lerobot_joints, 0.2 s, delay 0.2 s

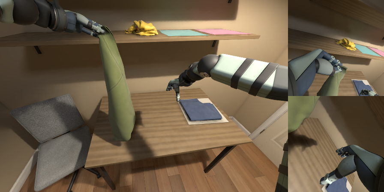R joints 142 32 45 89 46 -19 -43, 591 -202 1161, 0 0 -100, 97 25 0, 81, tips 13 -11 103, 18 89 104, 3 90 105, -10 90 102. L joints 151 32 60 71 32 -28 21, 596 104 1464, 24 -88 -42, -96 -26 0, 0, tips 10 -32 105, 18 -41 105, 3 -42 106, -11 -39 102. Torso joints 768. Base. Head -5 38. Camera 141 -7 1514, 78 -7 -62, -8 -100 0
{"right_j1.pos": 142.0, "right_j2.pos": 32.1, "right_j3.pos": 44.7, "right_j4.pos": 89.0, "right_j5.pos": 45.5, "right_j6.pos": -18.7, "right_j7.pos": -43.5, "right_grip.pos": 100, "right_thumb_x.pos": 12.9, "right_thumb_y.pos": -11.1, "right_thumb_z.pos": 102.9, "right_index_x.pos": 18.0, "right_index_y.pos": 89.2, "right_index_z.pos": 104.2, "right_middle_x.pos": 3.4, "right_middle_y.pos": 89.6, "right_middle_z.pos": 105.1, "right_ring_x.pos": -10.4, "right_ring_y.pos": 90.4, "right_ring_z.pos": 101.9, "left_j1.pos": 151.1, "left_j2.pos": 32.1, "left_j3.pos": 59.9, "left_j4.pos": 71.3, "left_j5.pos": 32.3, "left_j6.pos": -28.5, "left_j7.pos": 21.0, "left_grip.pos": 0, "left_thumb_x.pos": 10.2, "left_thumb_y.pos": -31.6, "left_thumb_z.pos": 105.1, "left_index_x.pos": 18.3, "left_index_y.pos": -41.3, "left_index_z.pos": 105.3, "left_middle_x.pos": 3.2, "left_middle_y.pos": -42.2, "left_middle_z.pos": 106.3, "left_ring_x.pos": -10.7, "left_ring_y.pos": -38.6, "left_ring_z.pos": 102.2, "t1.pos": 767.8, "forward.pos": 0.0, "left.pos": 0.0, "turn_left.pos": 0.0, "pan.pos": -4.9, "tilt.pos": 37.9}

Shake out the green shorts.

{"right_j1.pos": 142.0, "right_j2.pos": 32.2, "right_j3.pos": 44.7, "right_j4.pos": 89.0, "right_j5.pos": 45.5, "right_j6.pos": -18.7, "right_j7.pos": -43.5, "right_grip.pos": 100, "right_thumb_x.pos": 13.2, "right_thumb_y.pos": -11.1, "right_thumb_z.pos": 103.1, "right_index_x.pos": 17.6, "right_index_y.pos": 89.9, "right_index_z.pos": 103.6, "right_middle_x.pos": 3.5, "right_middle_y.pos": 90.1, "right_middle_z.pos": 105.4, "right_ring_x.pos": -10.3, "right_ring_y.pos": 90.4, "right_ring_z.pos": 101.8, "left_j1.pos": 151.1, "left_j2.pos": 32.1, "left_j3.pos": 59.9, "left_j4.pos": 71.3, "left_j5.pos": 32.3, "left_j6.pos": -28.5, "left_j7.pos": 21.1, "left_grip.pos": 0, "left_thumb_x.pos": 17.4, "left_thumb_y.pos": -65.6, "left_thumb_z.pos": 86.9, "left_index_x.pos": 15.2, "left_index_y.pos": -20.5, "left_index_z.pos": 94.6, "left_middle_x.pos": 4.4, "left_middle_y.pos": -30.5, "left_middle_z.pos": 99.5, "left_ring_x.pos": -10.4, "left_ring_y.pos": -38.7, "left_ring_z.pos": 102.5, "t1.pos": 767.9, "forward.pos": 0.0, "left.pos": 0.1, "turn_left.pos": 0.0, "pan.pos": -4.9, "tilt.pos": 37.9}
